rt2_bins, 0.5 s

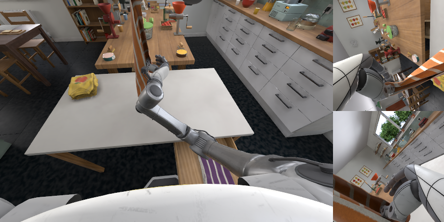R 664 14 1127, 90 43 0, 43 -90 0, 31, tips 15 27 134, 25 75 136, 6 75 135, -11 75 131. L 663 52 1350, 11 92 -37, -98 16 9, 0, tips 18 -48 133, 26 -59 135, 6 -55 134, -11 -52 132. Base. Camera 129 -7 1414, 60 -5 -80, -9 -100 0

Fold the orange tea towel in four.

0 127 127 120 128 128 128 184 128 130 128 128 127 128 128 127 128 128 127 128 128 128 128 128 128 128 255 128 128 128 128 128 128 128 128 128 128 128 128 128 128 128
